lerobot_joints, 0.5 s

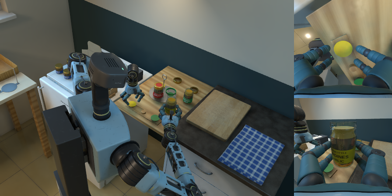R joints 45 30 -75 111 -28 -20 168, 481 121 164, 57 82 0, 82 -57 0, 49, tips 19 -32 130, 19 34 131, -19 34 131, -19 -32 131. L joints 88 86 -101 114 -95 78 25, 395 388 43, 0 0 -100, 100 -8 0, 54, tips 18 35 118, 19 -35 118, -19 -35 118, -19 35 117. Torso joints 706. Base. Camera -224 -750 1158, 41 65 -64, 86 -50 5
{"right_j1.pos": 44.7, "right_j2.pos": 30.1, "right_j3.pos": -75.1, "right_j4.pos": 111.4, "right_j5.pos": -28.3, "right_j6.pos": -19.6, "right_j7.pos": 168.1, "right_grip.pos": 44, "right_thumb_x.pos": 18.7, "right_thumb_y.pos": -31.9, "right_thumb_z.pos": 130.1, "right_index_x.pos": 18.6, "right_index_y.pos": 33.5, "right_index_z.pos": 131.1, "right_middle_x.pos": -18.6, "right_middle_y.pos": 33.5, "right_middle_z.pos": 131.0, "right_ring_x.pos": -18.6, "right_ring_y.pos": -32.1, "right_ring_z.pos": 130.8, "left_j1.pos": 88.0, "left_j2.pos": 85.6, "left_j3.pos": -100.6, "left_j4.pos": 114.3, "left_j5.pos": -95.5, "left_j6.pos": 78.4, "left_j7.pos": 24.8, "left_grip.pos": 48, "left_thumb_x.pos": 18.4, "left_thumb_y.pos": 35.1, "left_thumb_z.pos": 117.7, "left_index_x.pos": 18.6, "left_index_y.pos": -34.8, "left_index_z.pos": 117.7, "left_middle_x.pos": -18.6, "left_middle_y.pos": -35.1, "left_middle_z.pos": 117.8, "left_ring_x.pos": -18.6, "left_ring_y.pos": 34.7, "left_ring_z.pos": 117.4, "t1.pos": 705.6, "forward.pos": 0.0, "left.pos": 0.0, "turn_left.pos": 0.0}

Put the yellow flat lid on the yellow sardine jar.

{"right_j1.pos": 44.8, "right_j2.pos": 30.1, "right_j3.pos": -75.2, "right_j4.pos": 111.5, "right_j5.pos": -28.3, "right_j6.pos": -19.6, "right_j7.pos": 168.1, "right_grip.pos": 31, "right_thumb_x.pos": 18.7, "right_thumb_y.pos": 8.1, "right_thumb_z.pos": 113.1, "right_index_x.pos": 18.6, "right_index_y.pos": -23.4, "right_index_z.pos": 94.1, "right_middle_x.pos": -18.6, "right_middle_y.pos": -23.3, "right_middle_z.pos": 94.1, "right_ring_x.pos": -18.6, "right_ring_y.pos": 23.7, "right_ring_z.pos": 95.2, "left_j1.pos": 85.7, "left_j2.pos": 84.4, "left_j3.pos": -102.0, "left_j4.pos": 113.0, "left_j5.pos": -97.1, "left_j6.pos": 75.0, "left_j7.pos": 25.2, "left_grip.pos": 48, "left_thumb_x.pos": 18.4, "left_thumb_y.pos": 35.5, "left_thumb_z.pos": 117.3, "left_index_x.pos": 18.6, "left_index_y.pos": -35.5, "left_index_z.pos": 117.4, "left_middle_x.pos": -18.6, "left_middle_y.pos": -35.1, "left_middle_z.pos": 117.7, "left_ring_x.pos": -18.6, "left_ring_y.pos": 35.5, "left_ring_z.pos": 117.4, "t1.pos": 705.7, "forward.pos": -0.1, "left.pos": 0.0, "turn_left.pos": 0.0}
